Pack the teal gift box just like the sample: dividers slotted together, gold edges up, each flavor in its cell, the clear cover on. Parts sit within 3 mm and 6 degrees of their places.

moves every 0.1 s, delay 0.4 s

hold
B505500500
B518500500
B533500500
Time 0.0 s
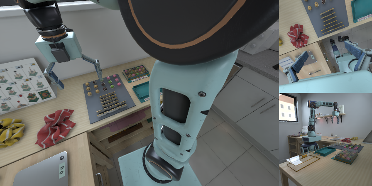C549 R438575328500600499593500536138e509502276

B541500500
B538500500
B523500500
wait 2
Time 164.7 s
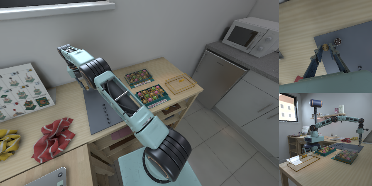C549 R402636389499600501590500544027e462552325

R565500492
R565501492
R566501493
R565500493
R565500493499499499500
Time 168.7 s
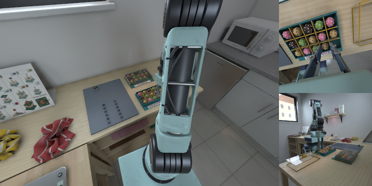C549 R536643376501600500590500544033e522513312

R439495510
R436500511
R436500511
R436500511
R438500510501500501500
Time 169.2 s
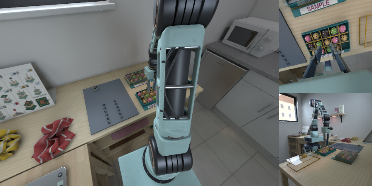C549 R512634379501600500590499544034e513511309

R437501510e472512509
R437501510
R437500511
R437500511
R437500510
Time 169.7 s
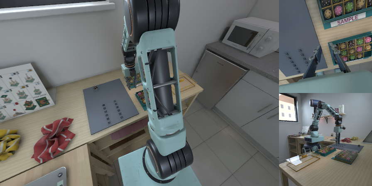C549 R477635385501600500590499544034e499517314

R437501510
R436501511
R436501511501500501500
R439502511
R443504510
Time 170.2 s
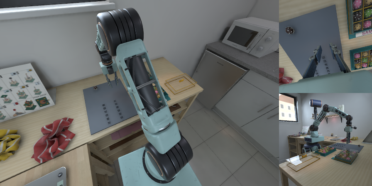C549 R442634390501600500590499544034e483529321

R455508508
R471511505
R486510503
R496507502
R500504501
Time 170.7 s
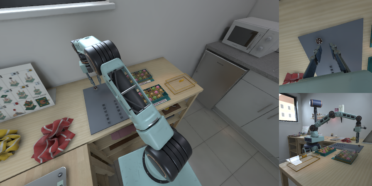C549 R412637395501600500590499544034e466551328

R501503500
hold
R500500501
hold
hold
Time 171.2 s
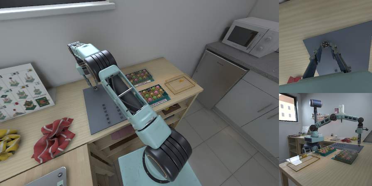C549 R408641395501600500590499544034e464556329

hold
R500507500
R499514501500500501500
R499515501
R500511500
R501506499
R500502500
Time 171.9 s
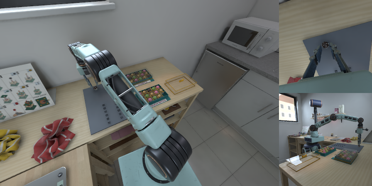C549 R408643396500600500590500544034e464557330

hold
hold
R500500500500500500492
hold
hold
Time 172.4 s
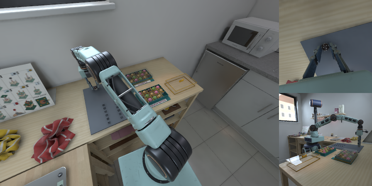C549 R408647396499600500590500544033e464558330

hold
hold
hold
R500490500
R502480500
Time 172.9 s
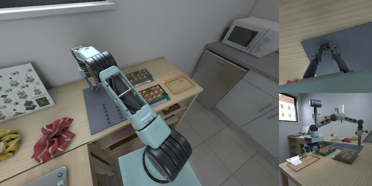C549 R408647396499600500590500544028e464558330

R515472498
R531471496
R548478494
R559489493
R563497492
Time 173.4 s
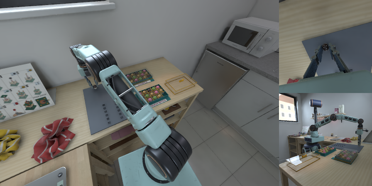C549 R409641396499600500590500544027e466552329

R564499492
R564500492
R564500492
R564500492
R563500492499500498500
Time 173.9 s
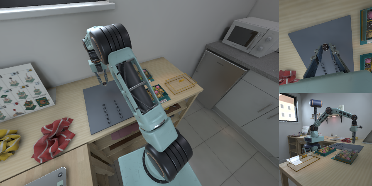C549 R441633392499600501590501544027e484529322

R563500492
R563500492
R564500492
R564500493
R563499493
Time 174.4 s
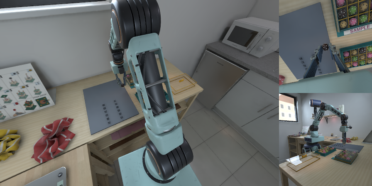C549 R472633389500600501590500544027e500518316

R564500492
R563500492
R563500493
R561501493
R555504493499500499500
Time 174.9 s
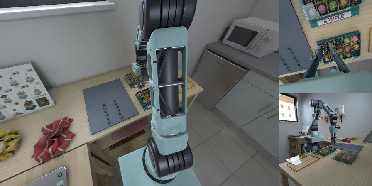C549 R507633385500600501590500544027e513513311

R542508495
R528511497
R513510499
R503508499
R500505500
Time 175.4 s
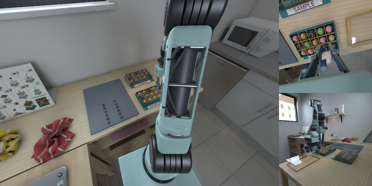C549 R540634381500600500590500544027e524513312

R500503500
hold
hold
hold
R500507500
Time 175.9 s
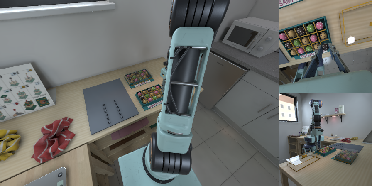C549 R545639380500600500590500544027e525514314

R501514500
R501515500
R500510500
hold
R500501500
